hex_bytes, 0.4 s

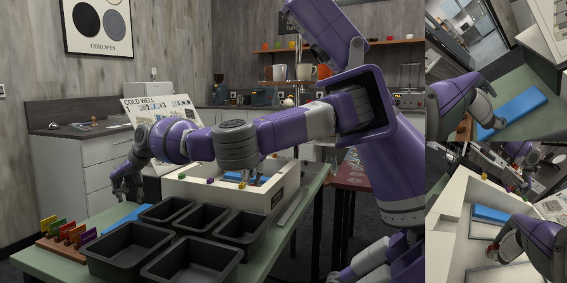R 133 377 1051, -4 100 -3, -86 -5 -51, 4, tips 15 32 124, 16 57 125, 7 45 63, -10 43 55. L -259 342 870, 3 100 -1, 93 -4 -36, 34, tips 15 -13 124, 15 -82 126, 6 -44 73, -10 -40 65. Base. Camera 426, 0 19 98, 100 2 0

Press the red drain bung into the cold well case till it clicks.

8087FF80F800800800F297DE6E285E7C69178768008008008008008007FC7F89728667FE800AFB7FF7D280280382E8008007FD80C800800800800800800
